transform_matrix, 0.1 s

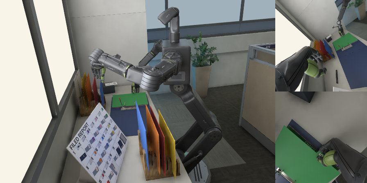R 378 -347 36, -4 83 -55, 31 -52 -80, 2, tips 16 37 124, 21 57 126, 5 53 125, -12 49 121, -27 52 110. L 441 273 392, 9 -23 -97, -34 91 -25, 29, tips 15 -25 124, 21 -69 125, 4 -69 125, -12 -70 122, -27 -72 109. Base. Camera 65 1393 775, 14 -91 -38, -99 -13 -7
right matrix: 0.950 0.310 -0.038 0.378 0.202 -0.518 0.831 -0.347 0.238 -0.798 -0.554 0.036; gripper: 0.002; thumb: 0.016 0.037 0.124; index: 0.021 0.057 0.126; middle: 0.005 0.053 0.125; ring: -0.012 0.049 0.121; little: -0.027 0.052 0.110
left matrix: -0.938 -0.335 0.089 0.441 -0.347 0.909 -0.232 0.273 -0.003 -0.249 -0.968 0.392; gripper: 0.029; thumb: 0.015 -0.025 0.124; index: 0.021 -0.069 0.125; middle: 0.004 -0.069 0.125; ring: -0.012 -0.070 0.122; little: -0.027 -0.072 0.109
base: 0.000 0.000 0.000

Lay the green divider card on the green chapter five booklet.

right matrix: 0.949 0.312 -0.038 0.378 0.204 -0.521 0.829 -0.347 0.239 -0.794 -0.558 0.037; gripper: 0.016; thumb: 0.014 0.030 0.124; index: 0.021 0.063 0.125; middle: 0.004 0.061 0.126; ring: -0.012 0.057 0.121; little: -0.027 0.060 0.110
left matrix: -0.938 -0.335 0.090 0.441 -0.347 0.908 -0.233 0.273 -0.003 -0.250 -0.968 0.392; index: 0.021 -0.068 0.126; little: -0.027 -0.071 0.109
